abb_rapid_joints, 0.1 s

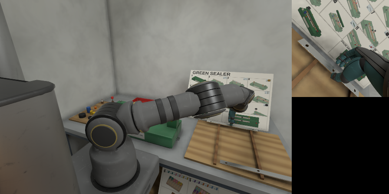R joints 68 73 60 59 -42 38 -26, 577 -337 43, 3 0 -100, 100 -3 3, 27, tips 13 19 105, 20 59 106, 5 59 105. Torso joints 558. Base. Camera -210 -248 437, 84 42 -34, 44 -90 -3
MoveAbsJ [67.7,72.8,59.5,58.5,-42.0,38.3,-25.9], vmax, fine, tool0;
g_MoveTo 27.3;
Set_thumb [12.7,19.3,104.6];
Set_index [20.0,58.9,105.5];
Set_middle [5.2,59.5,105.0];
Set_torso [557.9];
Set_base [0.0,0.0,0.0];

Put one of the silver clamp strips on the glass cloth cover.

MoveAbsJ [68.0,75.3,60.7,58.5,-45.0,37.4,-25.2], vmax, fine, tool0;
g_MoveTo 27.2;
Set_thumb [12.7,20.2,104.0];
Set_index [20.0,59.3,104.7];
Set_middle [5.2,59.7,105.1];
Set_torso [556.9];
Set_base [0.2,-0.1,0.0];
